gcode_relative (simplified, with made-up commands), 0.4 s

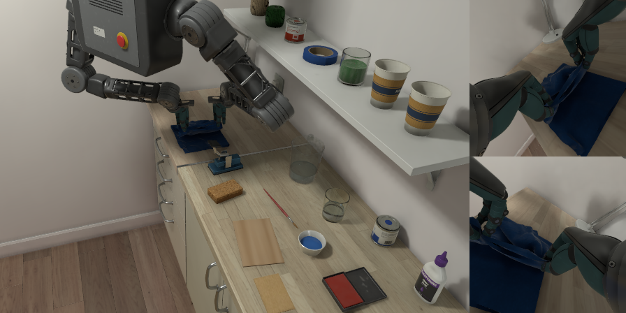R 355 -71 63, -5 1 -100, 60 80 -2, 0, tips 15 37 125, 21 50 126, 4 50 126, -13 47 122. L 234 2 62, 5 -12 -99, -84 -54 2, 7, tips 15 -37 123, 21 -51 125, 4 -66 125, -13 -53 122. Base. Camera -846 -1006 958, 67 47 -57, 60 -80 6

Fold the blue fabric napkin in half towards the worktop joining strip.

T1 G91 G1 X-1.8 Y-2.7 Z-3.2 A0.0 B0.0 C0.0 S0.5
T2 G91 G1 X-1.2 Y-2.5 Z-3.0 A0.0 B0.0 C0.0 S0.0
